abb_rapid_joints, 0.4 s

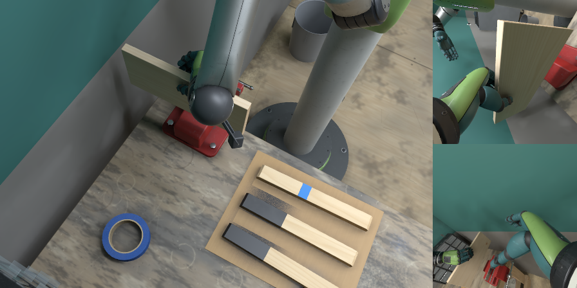R joints 140 24 -95 142 -130 59 1, 314 123 435, 12 91 -39, 99 -11 4, 96, tips 15 -12 123, 21 106 124, 4 106 125, -13 107 122, -28 104 102. L joints 144 18 111 107 59 97 -43, 342 494 261, 70 -11 -70, 25 96 10, 13, tips 17 -31 124, 22 -60 126, 3 -58 125, -12 -55 122, -27 -55 110. Camera 129 941 1012, 12 -40 -91, -93 -36 4
T_ROB_R: MoveAbsJ [139.8,24.1,-94.7,142.1,-130.4,59.0,1.0], vmax, fine, tool0;
T_ROB_R: g_MoveTo 96.0;
T_ROB_R: Set_thumb [14.9,-12.0,123.1];
T_ROB_R: Set_index [21.1,105.6,124.2];
T_ROB_R: Set_middle [3.9,106.3,125.3];
T_ROB_R: Set_ring [-12.6,106.7,121.6];
T_ROB_R: Set_little [-28.1,104.4,102.2];
T_ROB_L: MoveAbsJ [144.3,18.0,110.9,107.2,58.6,96.9,-43.2], vmax, fine, tool0;
T_ROB_L: g_MoveTo 13.1;
T_ROB_L: Set_thumb [17.2,-30.8,124.5];
T_ROB_L: Set_index [22.4,-60.1,126.1];
T_ROB_L: Set_middle [3.5,-57.7,124.6];
T_ROB_L: Set_ring [-12.2,-54.6,122.0];
T_ROB_L: Set_little [-27.2,-55.2,109.5];

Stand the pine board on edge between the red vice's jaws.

T_ROB_R: MoveAbsJ [139.8,24.1,-94.7,142.1,-130.4,59.1,1.1], vmax, fine, tool0;
T_ROB_L: MoveAbsJ [147.8,7.9,111.7,125.0,59.0,92.4,-48.7], vmax, fine, tool0;
T_ROB_L: g_MoveTo 0.0;
T_ROB_L: Set_thumb [16.7,-59.1,113.4];
T_ROB_L: Set_index [20.3,-42.3,118.8];
T_ROB_L: Set_middle [4.0,-52.1,121.9];
T_ROB_L: Set_ring [-11.8,-49.6,119.9];
T_ROB_L: Set_little [-27.3,-55.9,109.5];
